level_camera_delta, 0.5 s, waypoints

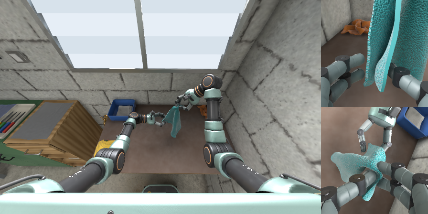R 118 511 432, -52 85 11, -47 -39 79, 0, tips 0 -7 142, 12 10 145, -12 9 144. L 32 685 447, 92 34 19, 20 0 -98, 26, tips 0 22 145, 12 -21 146, -12 -21 146. Base. Head 0 50. Camera 858, 0 77 64, 100 0 0

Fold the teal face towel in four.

R500500500t500521487i500480489m500481491 L484492494500500500499t500500500i500499500m500499500 B500500500 E500500
